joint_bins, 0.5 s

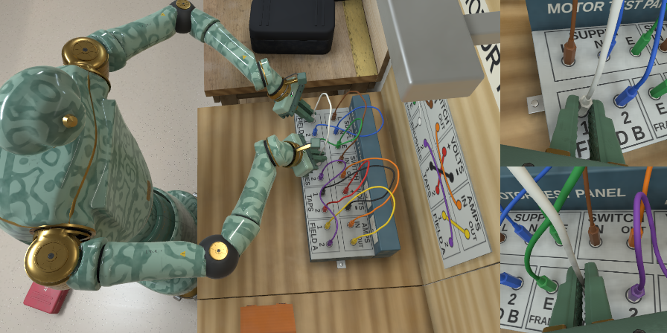R joints 87 5 -94 72 56 -67 86, 658 53 95, 68 21 -70, 28 -96 -1, 5. L joints 77 47 -84 94 60 -47 49, 646 200 76, 66 -30 -69, -41 -91 0, 12. Torso joints 282. Base. Camera 513 -391 1109, -5 39 -92, 100 -6 -8

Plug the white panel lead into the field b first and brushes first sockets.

131 130 130 133 132 124 129 61 131 129 128 130 134 125 127 60 129 128 128 128
